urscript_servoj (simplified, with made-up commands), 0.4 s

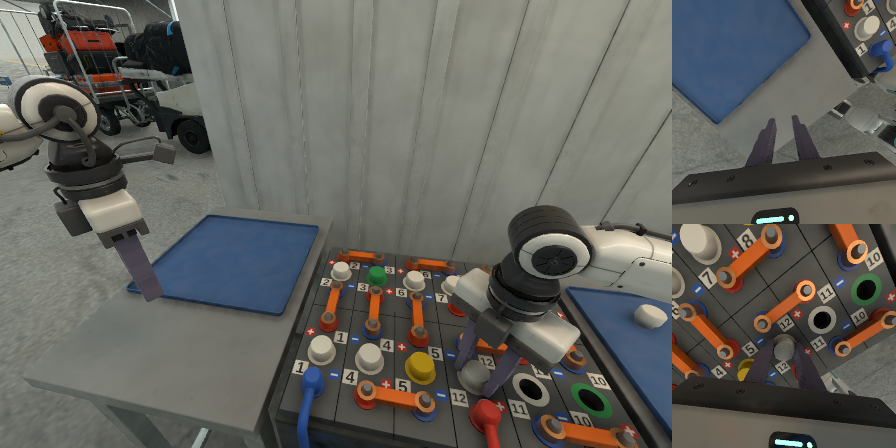R joints 76 65 -76 127 87 -95 125, 357 -260 35, 0 0 -100, -89 -45 0, 37. L joints 98 43 -81 89 -85 104 -4, 500 241 151, 0 0 -100, -77 -64 0, 30. Torso joints 314. Base. Camera 158 -12 464, 83 -11 -54, -13 -99 0
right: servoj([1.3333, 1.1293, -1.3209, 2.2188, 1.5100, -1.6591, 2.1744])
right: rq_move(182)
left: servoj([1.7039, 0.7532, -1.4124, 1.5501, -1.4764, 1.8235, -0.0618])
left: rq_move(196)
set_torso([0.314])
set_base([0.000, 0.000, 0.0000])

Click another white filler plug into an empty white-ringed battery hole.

right: rq_move(156)
set_base([0.000, 0.000, 0.0002])
